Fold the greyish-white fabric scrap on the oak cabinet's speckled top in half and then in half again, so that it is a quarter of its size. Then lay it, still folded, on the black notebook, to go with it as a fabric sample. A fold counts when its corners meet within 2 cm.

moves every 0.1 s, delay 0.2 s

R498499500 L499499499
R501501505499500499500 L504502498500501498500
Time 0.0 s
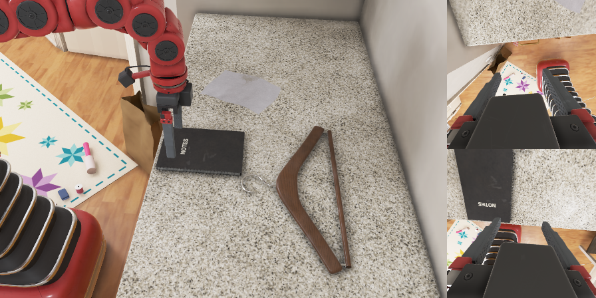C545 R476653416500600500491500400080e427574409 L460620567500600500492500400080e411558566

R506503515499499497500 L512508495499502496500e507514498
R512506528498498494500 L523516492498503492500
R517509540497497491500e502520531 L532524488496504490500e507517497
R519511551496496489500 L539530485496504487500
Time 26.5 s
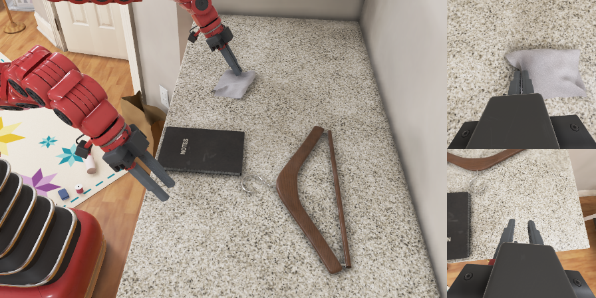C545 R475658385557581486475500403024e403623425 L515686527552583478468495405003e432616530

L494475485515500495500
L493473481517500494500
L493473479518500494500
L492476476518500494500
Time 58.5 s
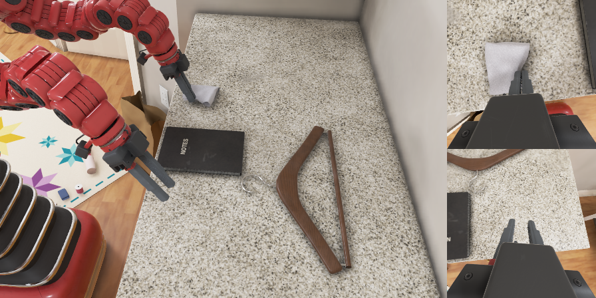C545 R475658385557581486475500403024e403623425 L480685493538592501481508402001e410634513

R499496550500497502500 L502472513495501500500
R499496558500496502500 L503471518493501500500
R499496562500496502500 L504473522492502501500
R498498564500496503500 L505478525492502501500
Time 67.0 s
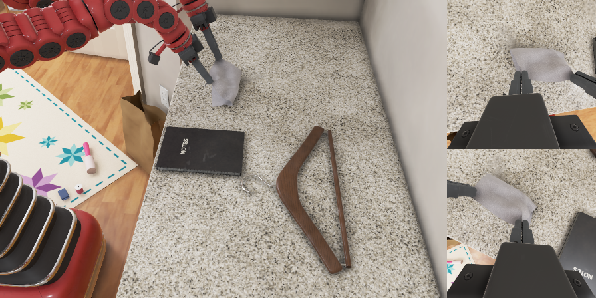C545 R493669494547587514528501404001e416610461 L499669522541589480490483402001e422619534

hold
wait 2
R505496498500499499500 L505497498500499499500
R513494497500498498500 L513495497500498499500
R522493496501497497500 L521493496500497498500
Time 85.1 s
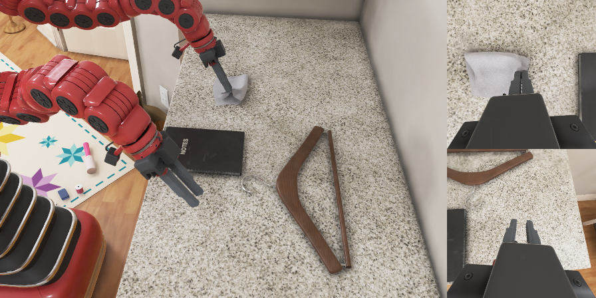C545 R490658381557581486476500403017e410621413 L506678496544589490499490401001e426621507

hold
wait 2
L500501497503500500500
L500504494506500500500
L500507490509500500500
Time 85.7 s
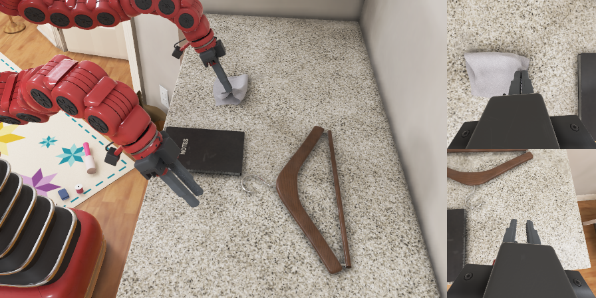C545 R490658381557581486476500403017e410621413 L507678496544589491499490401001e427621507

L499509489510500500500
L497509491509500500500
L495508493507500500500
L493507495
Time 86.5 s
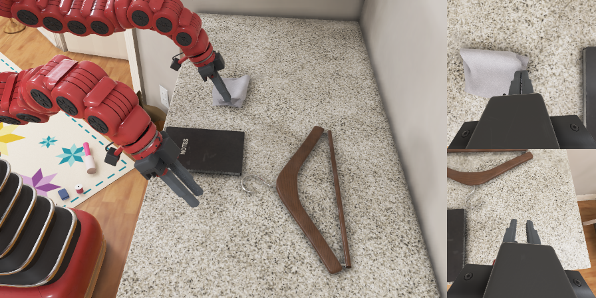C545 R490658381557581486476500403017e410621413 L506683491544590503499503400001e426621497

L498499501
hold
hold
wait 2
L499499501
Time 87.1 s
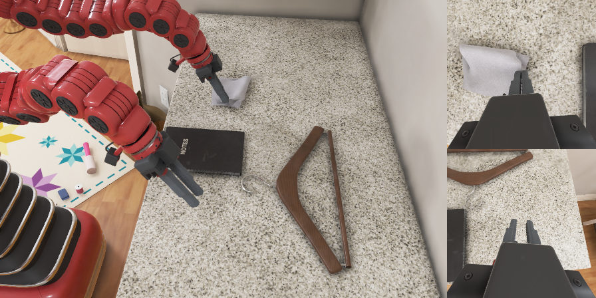C545 R490658381557581486476500403017e410621413 L504684491544590503499503400001e425623497

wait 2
L499498498504501499500
L499496494508503499500
L499496490511505499500
L500497489513505499500
L500500489513505499500
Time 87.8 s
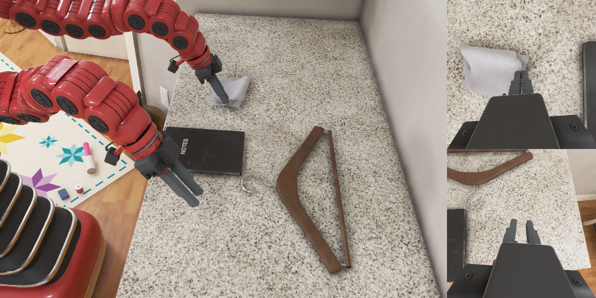C545 R490658381557581486476500403017e410621413 L504683490544589506497508400001e424623496

L500501490512505499500
L499501493509503500500
hold
L499498498502501499500
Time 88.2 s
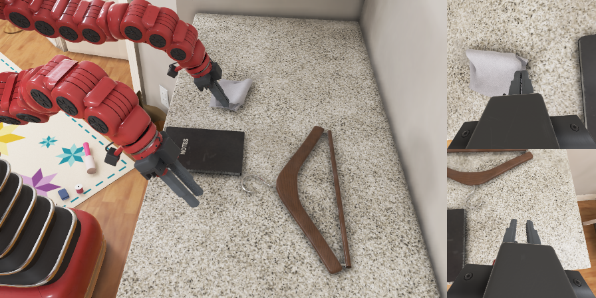C545 R490658381557581486476500403017e410621413 L504684486545588515492521403001e424621487

hold
hold
L499498501500500500500
hold
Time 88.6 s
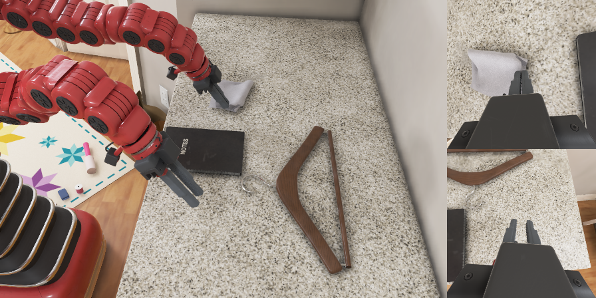C545 R490658381557581486476500403017e410621413 L504684486546587518491524403001e424621484

L500499501499500500500
L500500501493501501500
L499501502487502501500
L498502502481503502500
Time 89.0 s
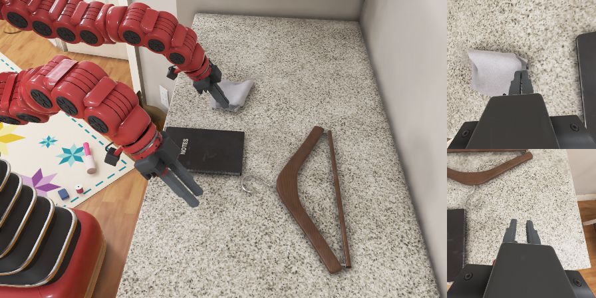C545 R490658381557581486476500403017e410621413 L504684486546587517491524403001e424621484

L498502501480504502500
L498503500484503502500
L498500497490502501510
L497500496496501500508
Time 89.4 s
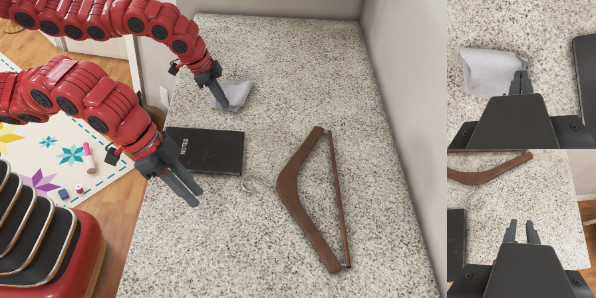C545 R490658381557581486476500403017e410621413 L504685486544590500488506401001e425623494

L497499494499500500519
L497499494
R499498503500500500503 L497499493
R501498511500498500500 L497499492
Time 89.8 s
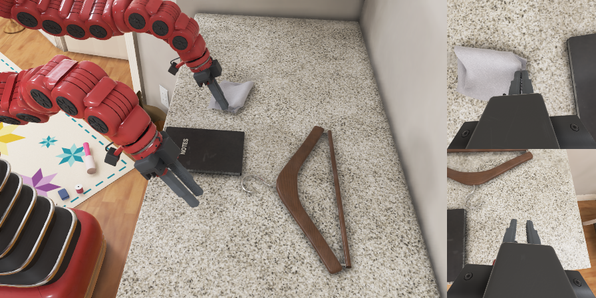C545 R490658381557581486476500403017e410621413 L504685484544590495487500401001e425624498

R504499522500496501500 L496500491
R507499537500494501500 L496500491
R509499548500492501500 L496499492
R509500558500490501500 L497492494
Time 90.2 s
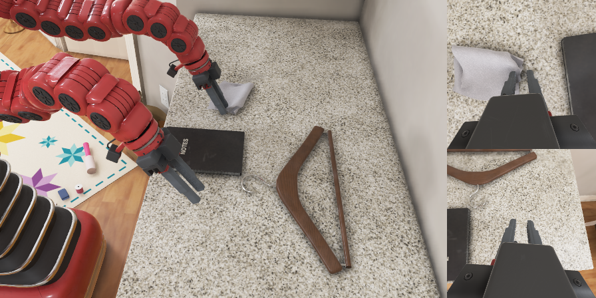C545 R491658384557581487478500402020e410621414 L503685481544590495487500401020e424624496

R510501565500489502500 L498483497
R509501569500488502500 L499471502
R508502569500488502500 L500462509
R506502569500488502500 L500458522
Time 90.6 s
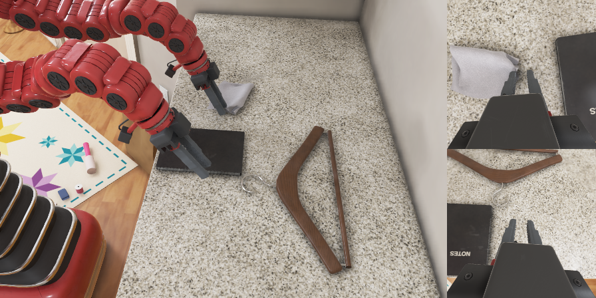C545 R494659403557582493488500401020e411620423 L502683480543590495487501401020e424624495

R505504570500488502500 L499460536
R503504570500488502500 L499467549
R501506570500488502500 L497478559499499501500e501488544
R499507571500488502500 L495489562
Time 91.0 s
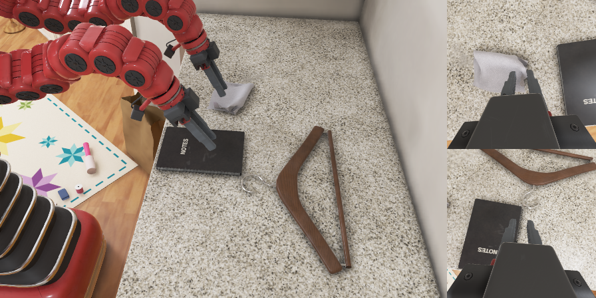C545 R497660425555584500502500400020e412619433 L502670487544590495487501401020e424620500

R498507570500488501500 L494496561
R496508569500488501500 L493502554
R495508569500488501500 L493505548
R495508566500488501500 L494506539
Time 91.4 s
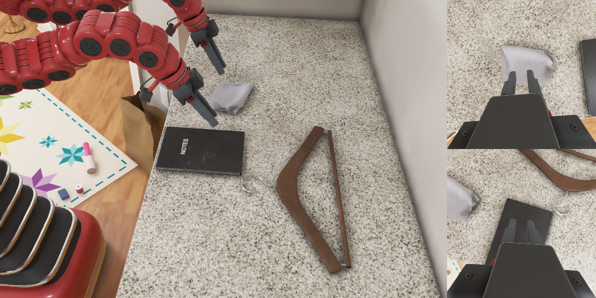C545 R497663447552585507515499401020e412618443 L501667506544590494488500401020e424618514

R494508563500488501500 L495505531
R492509557500489502500 L496503520
R491508549501491502500
R492507541501493501500
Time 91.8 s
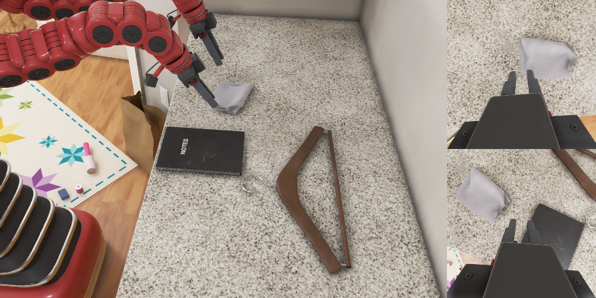C545 R496666469550586513527499404020e413616450 L500669518543590494488500401020e422619524

R494504532501494500500
R495503520
hold
hold
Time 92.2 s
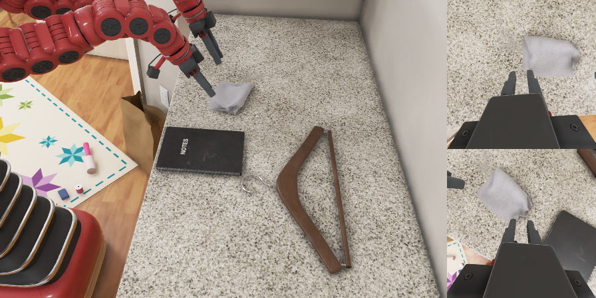C545 R494669482547586517535500406020e413615455 L499669520543590494488499401020e421620526

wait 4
L499498499
L499498498
hold
hold
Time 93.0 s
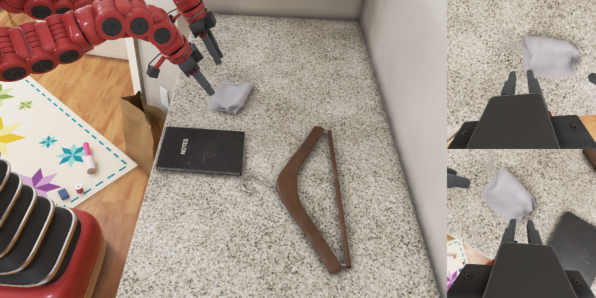C545 R493669483547586518536500407020e413615455 L499669520543590494488500401020e421620526

hold
hold
R503504503502501501504 L505505494502503500500
R506511506505501502500 L510512488504506501500
R508519508507502503500 L515520483505509501500
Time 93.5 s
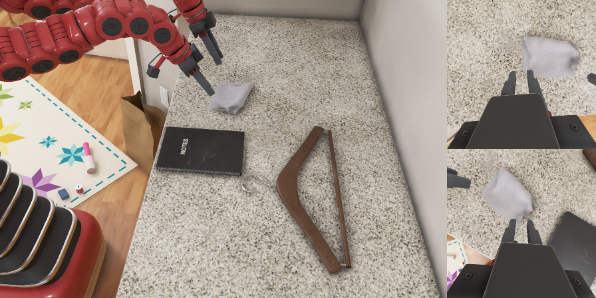C545 R493669483547586518536500407020e413615455 L500669519543590494488500401020e422620526

R507524506508503503500 L516525481506511501500
R505525504507503502500 L512529484505509501500
R502526503 L509529487
R500522502 L505526492
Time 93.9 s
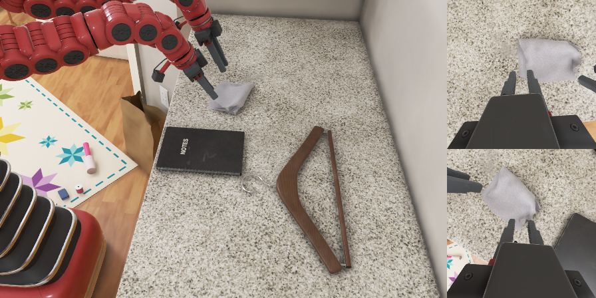C545 R496675486545586522534506406024e418614452 L504675516541591494480503402020e426619520

R500517500501500500497 L501522495
R499510500 L500512496501501499500
R500503499501500500489 L499506497501500499493
L499501496
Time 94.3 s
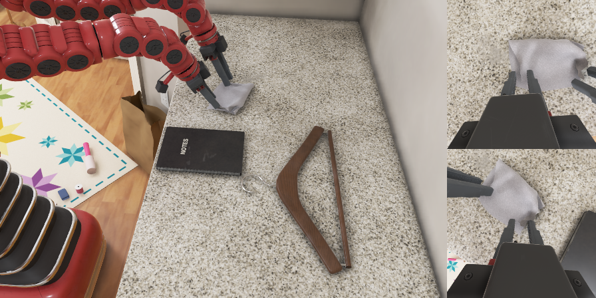C545 R497683486544586525533510406024e420616450 L507684512540591495475505403020e428620514

R498500499500500500494 L498499496500500500487
L498499495
R498499500500500500495 L498499496500500500495
L498499496
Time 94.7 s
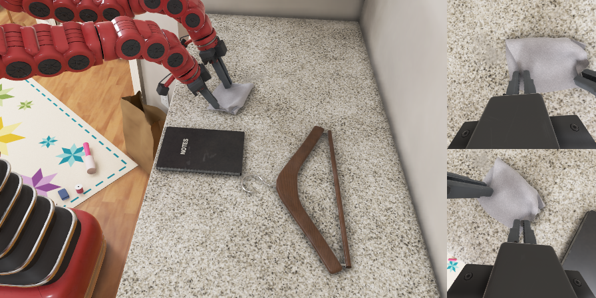C545 R497684486544586525533511406005e421616449 L506686511541591495475506403005e428621513

L498500497
hold
hold
hold
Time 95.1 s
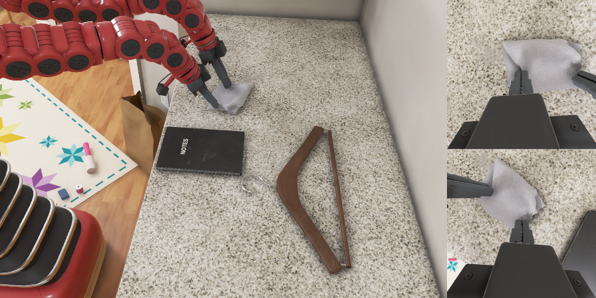C545 R497684486544586525532511406001e421616449 L506685510541591495475506403001e428621513

hold
R500492499 L500493499498500500500
R502486498 L503486498496499500500
R507478498500501500500 L508478499493498500500
R511475498500502499500 L513474500492498500500
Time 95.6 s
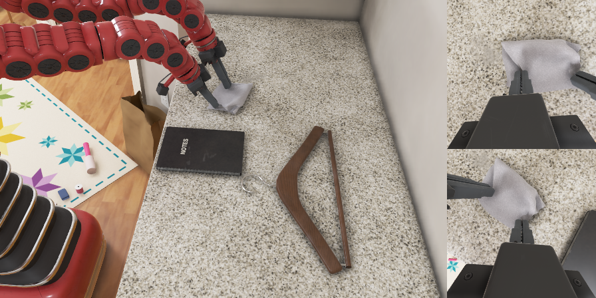C545 R497684486544586525533511406001e421616449 L506685509541591495475506403001e428621513

R515474497 L518472501491498500500
R517475497500502500500 L521473501491498500500
R520475495 L523473501492498500500
R519477496 L523474500
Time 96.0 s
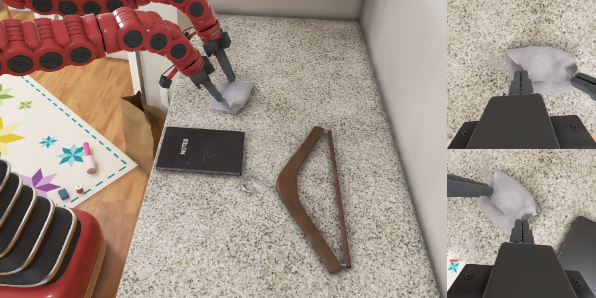C545 R500677486545586525531511406001e423611449 L510678509541590489477498403001e432615514

R510484497 L515479501
R498494501 L506486501
R487504504e495503499 L492498504e500491498
R479511506 L481509506
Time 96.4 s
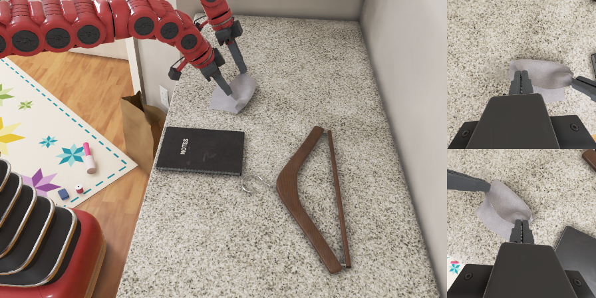C545 R507671485545586524530511405001e430601449 L518671510541589483479491403001e440600516

R477516507 L475517507
R478518508 L475520509
R481518507 L480519507
R485515505 L485517506
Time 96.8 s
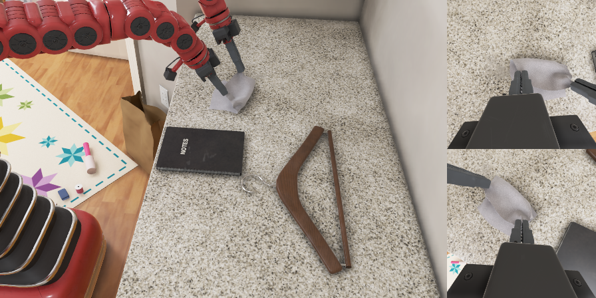C545 R502673486545586524530511405001e427602449 L514673511541589483478491403001e437600514

R490510502 L490510503
R494504501
hold
L497500500
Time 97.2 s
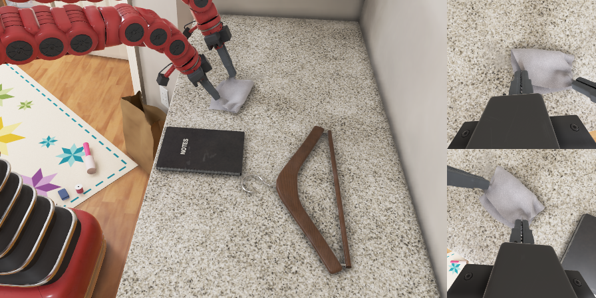C545 R498679488545586524530511405001e424606449 L509678514541589483478491403001e433607515

hold
hold
R498498499
hold
hold
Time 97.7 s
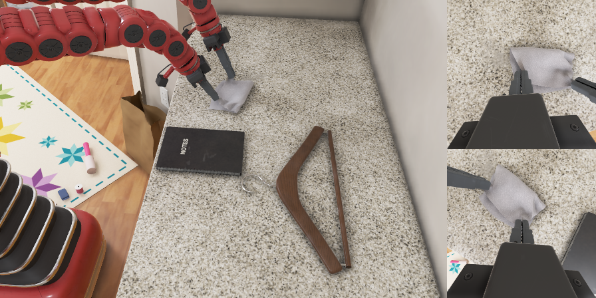C545 R497679489545586524530511405001e424606449 L509679514541589483478491403001e432608515

R499499499
L498499500
hold
hold
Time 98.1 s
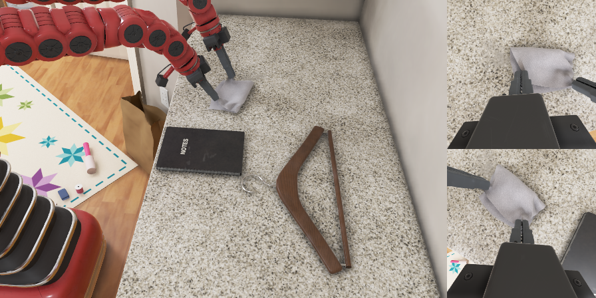C545 R497679488545586524530511405001e424606448 L509679514541589483478491403001e432608515

hold
hold
R496499498502501500500 L496498502498500501500
R494499497504502501500 L493499505495501501500
R493501497505503501500 L491500507493501501500
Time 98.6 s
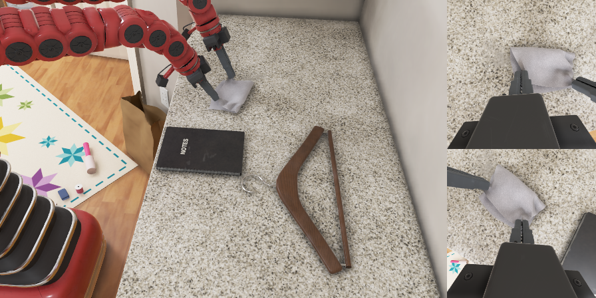C545 R497679488545586524530511405001e424606449 L509679514541589483478491403001e432608515

R493503498506503502500 L490501507492501501500
R493505499506503502500 L492503505493501501500
R495507499506503502500 L493505504493500502500
R496508500 L495508502
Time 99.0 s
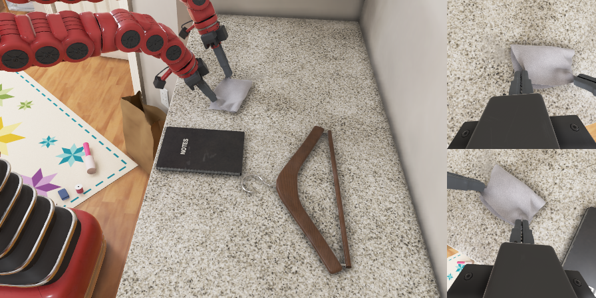C545 R496680488544585527527516405001e422608446 L506680516540589476478484404001e431608519

R497508500 L496508501497500501500
R498505500501500500500 L497506499
hold
hold
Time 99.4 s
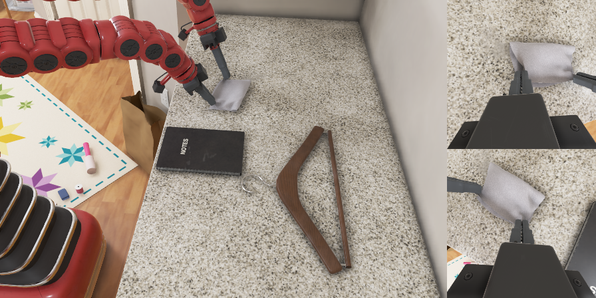C545 R495683488544585530525521405001e422611445 L505682517538588472478479405001e432609523

hold
hold
hold
L499498500
L499498499
R498498499
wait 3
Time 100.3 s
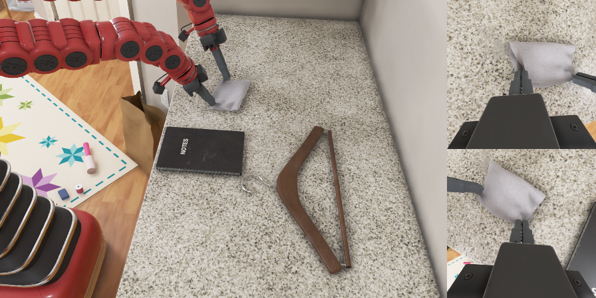C545 R495683488544585530525521405001e422611445 L505683517538588472478479405001e432609523

hold
R498500500496500499500 L496500500504500499500e498499491
R498502500492500498500 L495501500509499498500e493504482
R498503500488500497500 L494503500512499497500e489505476
R498503499487500496500 L495503500513498497500e489508476
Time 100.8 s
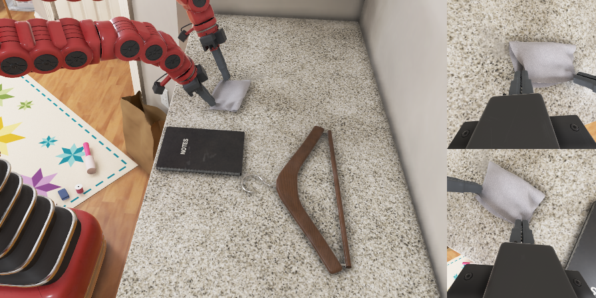C545 R495683488544585529525519405001e421611445 L505683517539588473478481404001e432609522

R499502498 L497502501
R499500497495500498510 L499501501506499499510
R499499495498500499508 L499500504503499499508
R498499494499500500516 L499500504501500500516
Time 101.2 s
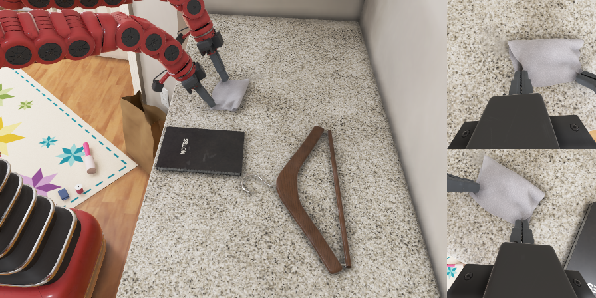C545 R495685488547586519526507404001e421609450 L504684517542590485479493403001e428611516

R498499493 L499499506
R498500492 L500499507500500500500
R498500491e504497494 L500500508
R498500491 L500500508
